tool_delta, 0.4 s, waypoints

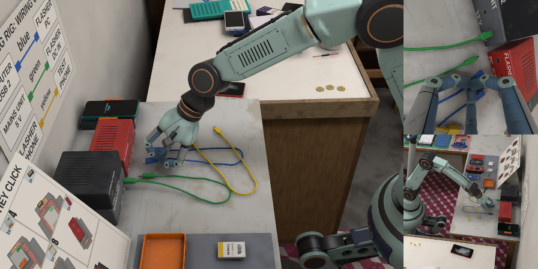R -138 708 696, -52 85 -9, -57 -27 78, 1, tips 0 -9 132, 6 3 131, -8 6 133. Camera 1535, -3 67 74, 100 5 0

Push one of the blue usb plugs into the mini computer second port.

R506503490500500500499t500507495i493496495m510493492
